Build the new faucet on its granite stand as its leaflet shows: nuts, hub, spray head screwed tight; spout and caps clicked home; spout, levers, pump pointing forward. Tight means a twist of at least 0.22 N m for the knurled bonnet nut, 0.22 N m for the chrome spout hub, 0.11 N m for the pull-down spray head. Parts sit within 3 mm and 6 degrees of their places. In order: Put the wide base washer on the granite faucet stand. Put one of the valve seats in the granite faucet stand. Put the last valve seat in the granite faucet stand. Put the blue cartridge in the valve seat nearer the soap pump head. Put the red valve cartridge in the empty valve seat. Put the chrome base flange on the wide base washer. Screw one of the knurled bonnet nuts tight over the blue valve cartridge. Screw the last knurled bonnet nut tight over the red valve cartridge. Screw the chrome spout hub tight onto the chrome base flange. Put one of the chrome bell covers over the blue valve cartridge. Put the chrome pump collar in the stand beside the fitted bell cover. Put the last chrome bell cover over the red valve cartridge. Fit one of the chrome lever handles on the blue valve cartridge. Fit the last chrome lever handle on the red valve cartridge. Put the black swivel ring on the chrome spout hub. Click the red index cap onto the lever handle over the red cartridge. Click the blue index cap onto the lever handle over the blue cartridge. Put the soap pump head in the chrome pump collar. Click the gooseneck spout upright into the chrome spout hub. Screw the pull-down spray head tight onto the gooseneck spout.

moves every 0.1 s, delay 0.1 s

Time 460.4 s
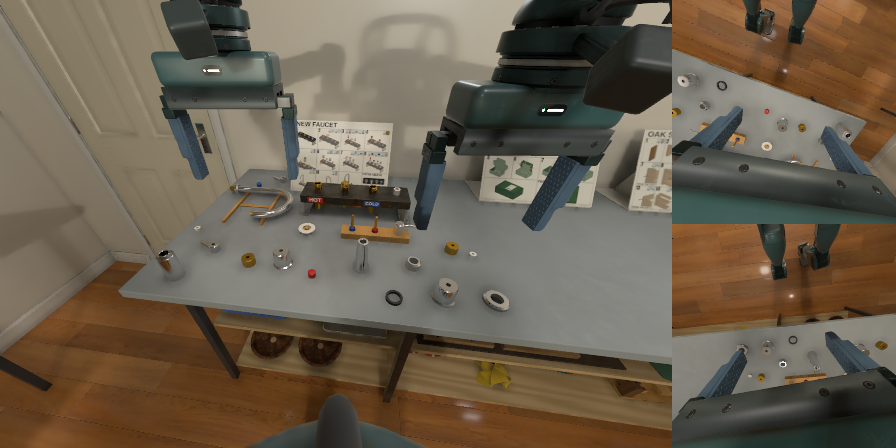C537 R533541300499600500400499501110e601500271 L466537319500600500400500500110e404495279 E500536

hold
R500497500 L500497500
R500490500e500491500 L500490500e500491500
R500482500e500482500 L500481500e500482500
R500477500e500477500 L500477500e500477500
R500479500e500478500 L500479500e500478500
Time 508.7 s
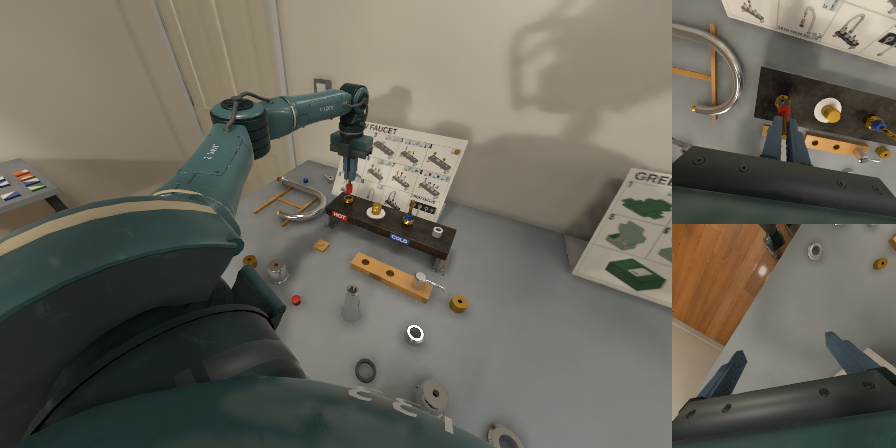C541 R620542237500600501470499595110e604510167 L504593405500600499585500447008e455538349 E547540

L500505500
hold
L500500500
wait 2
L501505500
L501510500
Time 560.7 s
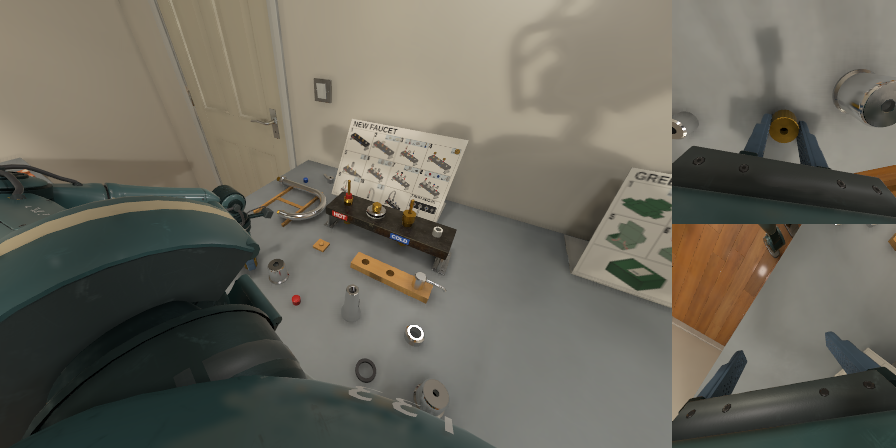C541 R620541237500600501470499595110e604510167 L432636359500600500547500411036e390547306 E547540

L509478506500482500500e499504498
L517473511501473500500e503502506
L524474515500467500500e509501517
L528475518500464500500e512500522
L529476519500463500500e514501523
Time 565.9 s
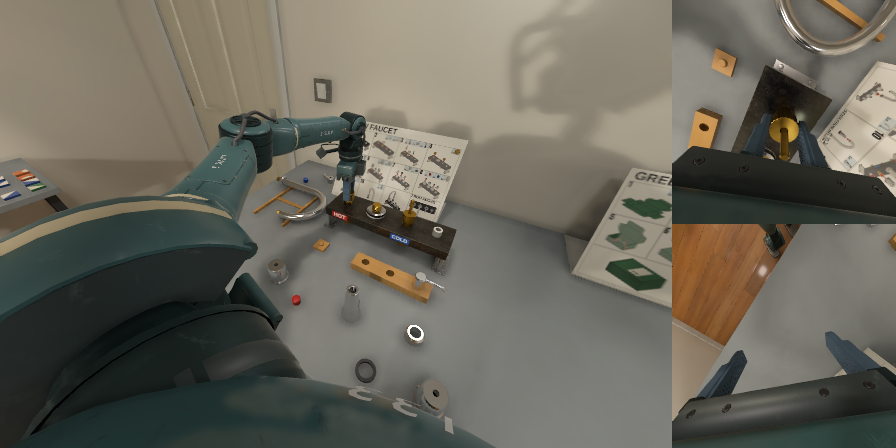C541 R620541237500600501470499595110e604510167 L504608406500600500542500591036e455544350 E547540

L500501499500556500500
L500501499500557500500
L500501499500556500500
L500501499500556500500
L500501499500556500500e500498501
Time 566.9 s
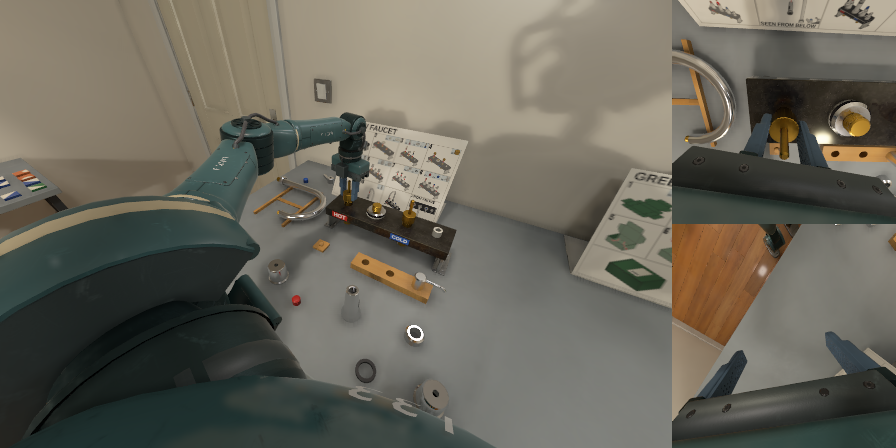C541 R620542237500600501470499595110e604510167 L504609406500600500565500424036e456545350 E547540

L500501499500556500500
L500500499500556500500
L500500499500556500500
L500500499500555500500
L500500499500555500500
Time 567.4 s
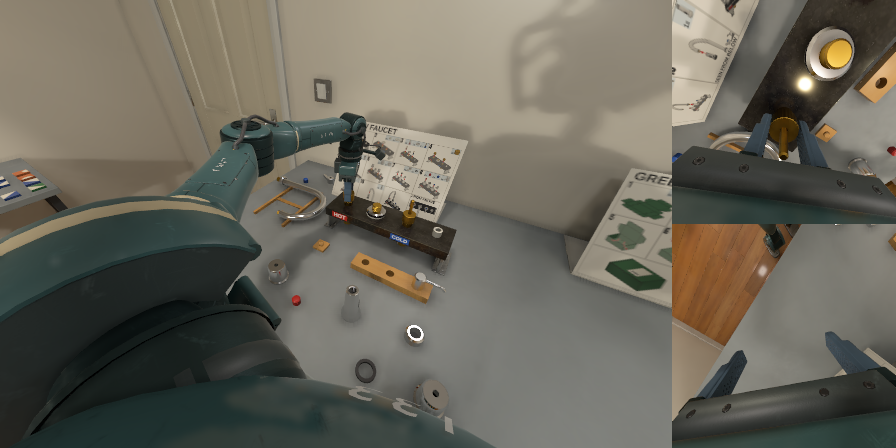C541 R620542237500600501470499595110e604510167 L504609406500600500470500405036e456546350 E547540

L500500499500556500500
L500500499500555500500e500498501
L500500499500555500500
L500500499500556500500
L500500500500556500500
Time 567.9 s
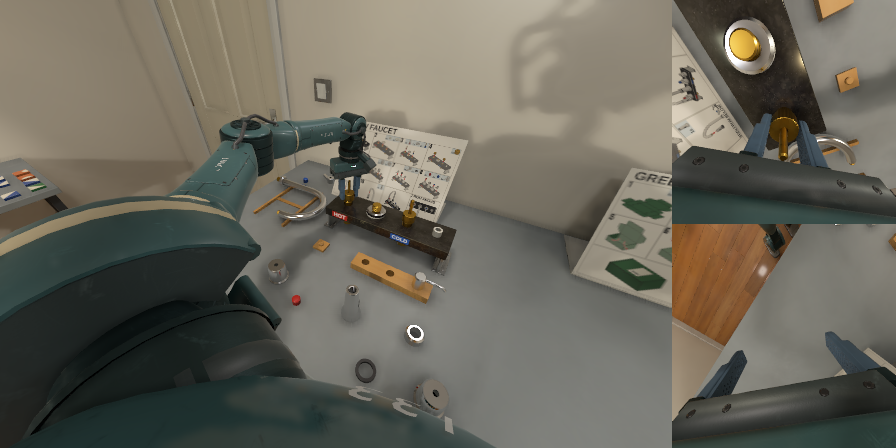C541 R620542237500600501470499595110e604510167 L504609406499600500404500473036e455546350 E547540

L500500500500552500500
L500500500500533500500
hold
L500500499500502500500
hold
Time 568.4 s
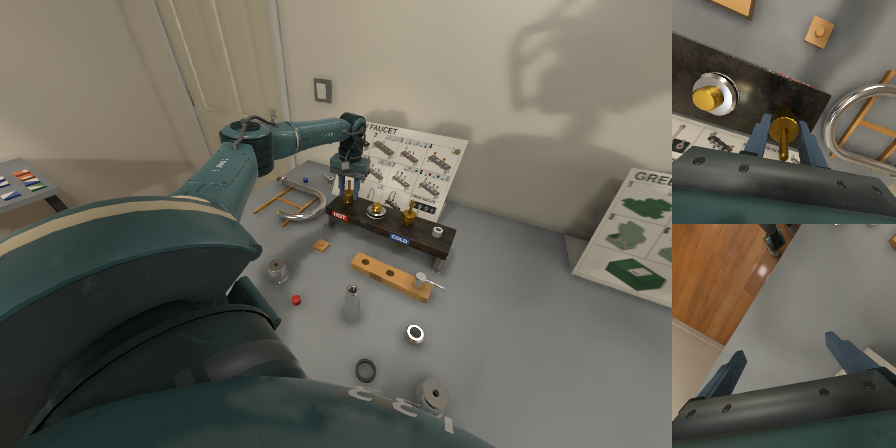C541 R620541237500600501470499595110e604510167 L504609406500600500409499542036e455546350 E547540

hold
L500500500500500500510
hold
hold
hold
L500500500500497500500
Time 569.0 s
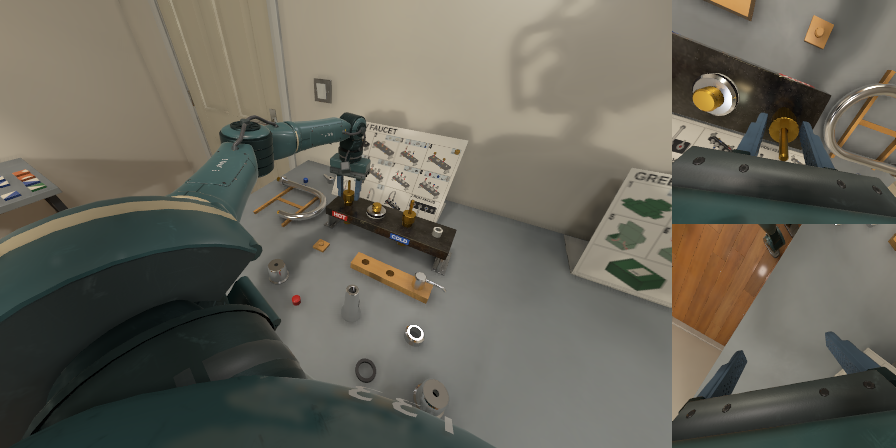C541 R620541237500600501470499595110e604510167 L504609406500600500409499542046e455546350 E547540

L500500500500479500500
L500500500500459500500
L500500500500448500500
L500500500500446500500e501496501
L500500500500447500500
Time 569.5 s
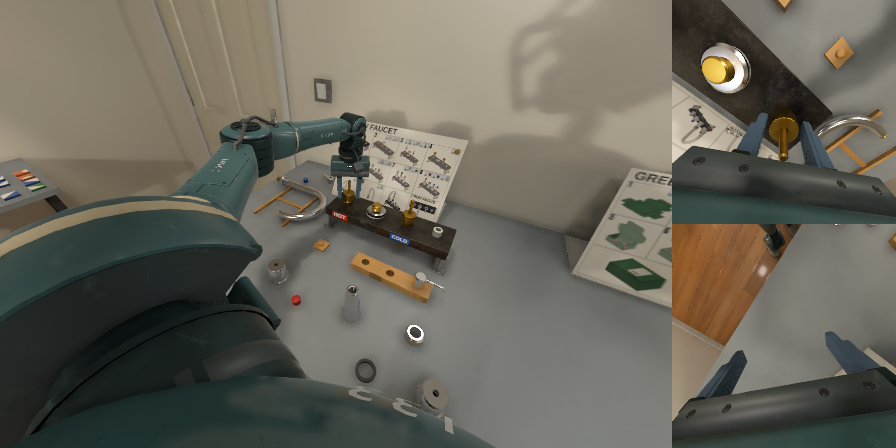C541 R620541237500600501470499595110e604510167 L504609406499600500400499494046e455546350 E547540

L500500500500446500500
L500500500500446500500
L500500500500446500500
L500500500500446500500
L500500500500447500500
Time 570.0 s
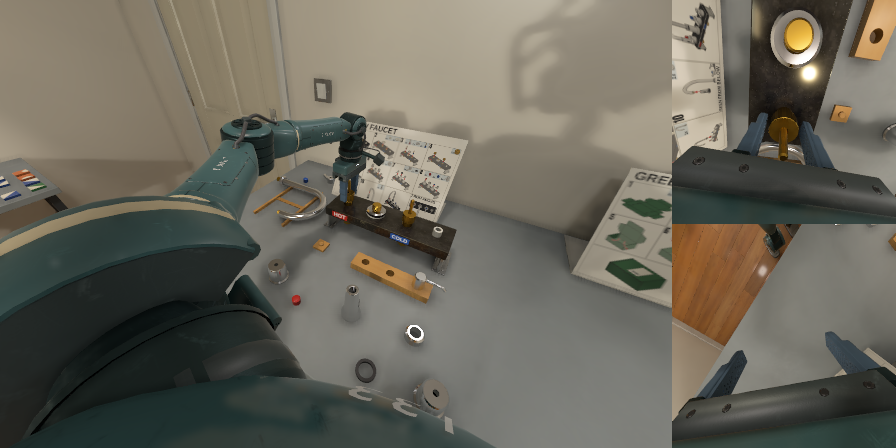C541 R620541237500600501470499595110e604510167 L504609406499600500448499414046e456545350 E547540

L500500500500447500500
L500500500501447500500
L500500500501446500500
L500500500500446500500
L500500500500446500500e500497501
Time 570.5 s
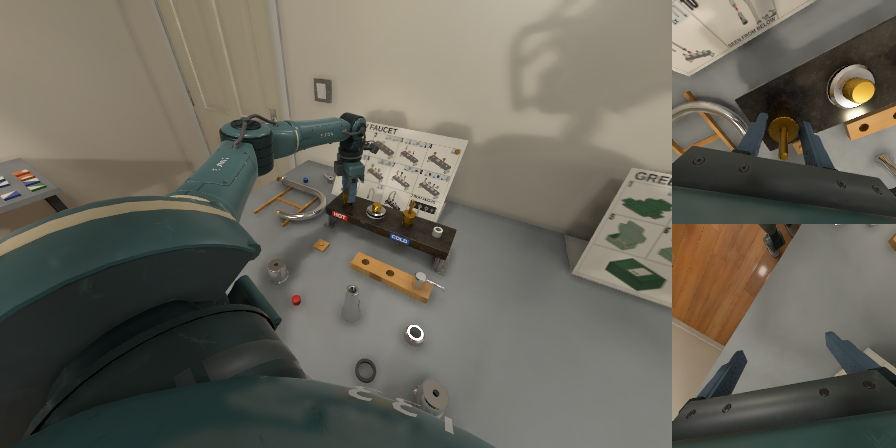C541 R620541237500600501470499595110e604510167 L504609406500600500541500409046e455545350 E547540

L500500500500447500500
L500499500500446500500
L500500500500446500500
L500500500500447500500
L500500500500447500500
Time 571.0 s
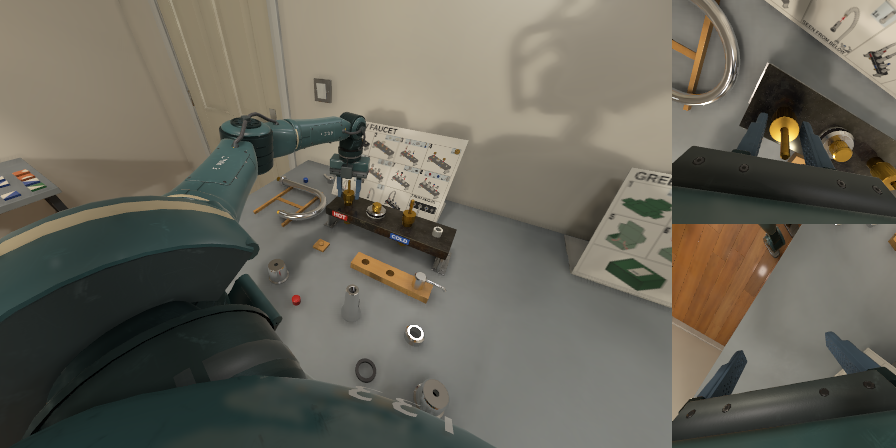C541 R620541237500600501470499595110e604510167 L504608406500600500599500483046e456545350 E547540

L500500500500446500500
L500500500500447500500
L500500500500447500500e500497501
L500500500500450500500
L501500500500467500500
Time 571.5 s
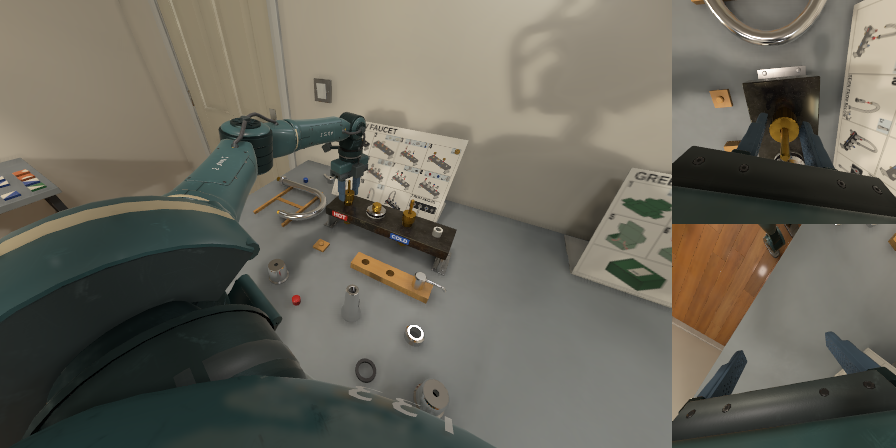C541 R620541237500600501470499595110e604510167 L504609406500600500570500571046e455545350 E547540

hold
L500500500
L499500500500500500492
hold
L500500500500500500492
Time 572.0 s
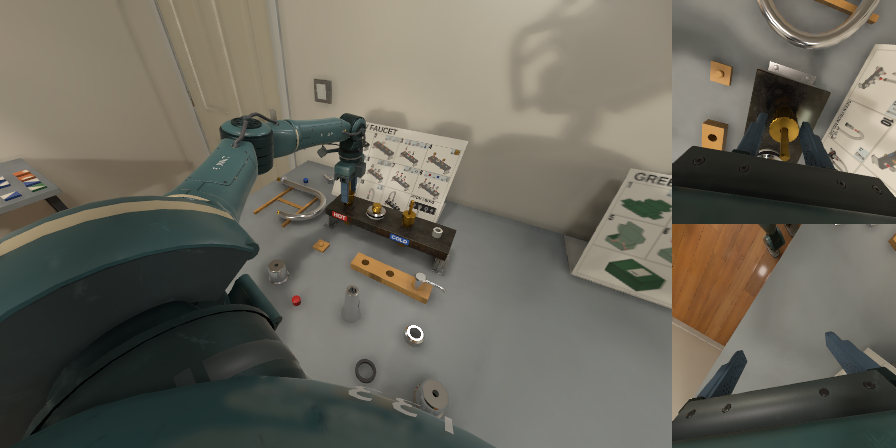C541 R620542237500600501470499595110e605510167 L504609406500600500547500588042e455545350 E547540

L500500500500500500492
L500500499
hold
L500500499500504500492
L500500499500522500500
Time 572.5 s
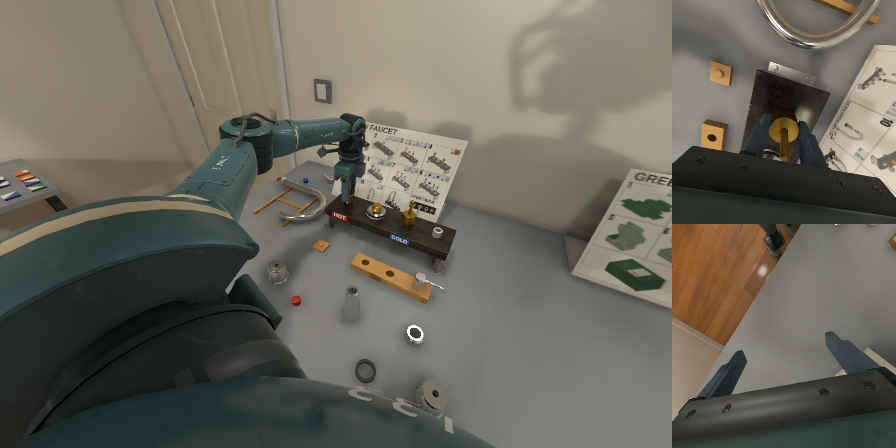C541 R620542237500600501470499595110e605510167 L504609406500600500547500588036e455545350 E547540

L500500499500542500500
L500500499500552500500
L500500499500554500500
L500500499500554500500
L500500499500554500500
